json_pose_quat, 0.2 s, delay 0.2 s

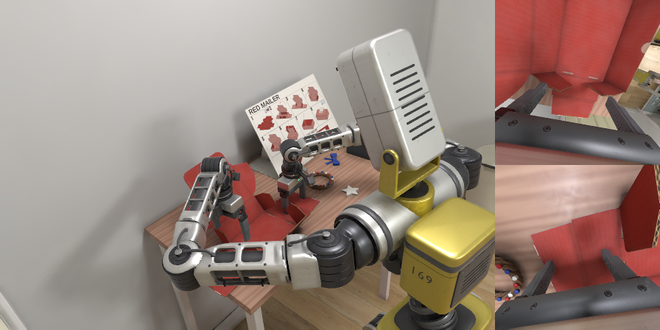R 479 -43 15, 0 0 -100, -24 97 0, 88. L 424 239 102, -9 -2 -100, -96 -26 10, 110. Base. Camera -343 607 843, 73 -43 -53, -57 -81 -12
{"right": {"position": [0.479, -0.043, 0.015], "rotation": [0.001, -0.122, 0.992, 0.000], "gripper": 0.088}, "left": {"position": [0.424, 0.239, 0.102], "rotation": [0.038, 0.792, -0.609, -0.029], "gripper": 0.110}, "base": [0.000, 0.000, 0.000]}

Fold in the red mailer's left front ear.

{"right": {"position": [0.481, -0.043, -0.002], "rotation": [0.001, -0.124, 0.992, 0.000]}, "left": {"position": [0.429, 0.241, 0.099], "rotation": [0.039, 0.792, -0.609, -0.031]}}
